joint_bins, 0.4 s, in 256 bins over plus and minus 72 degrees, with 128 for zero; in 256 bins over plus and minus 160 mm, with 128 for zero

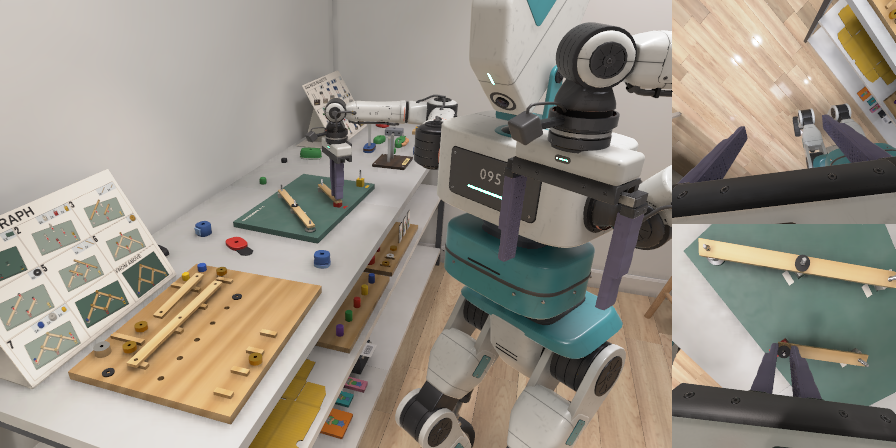R joints 91 142 -89 103 -90 92 -26, 40 -654 842, 0 0 -100, -22 -98 0, 20. L joints -9 138 37 105 -38 94 -143, 349 268 1108, 0 0 -100, 0 -100 0, 128. Torso joints 271. Base. Camera 884 574 1442, -51 -75 -43, -82 57 -2

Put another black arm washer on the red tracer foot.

128 128 125 128 127 126 128 1 128 128 128 128 128 128 128 255 127 128 128 128
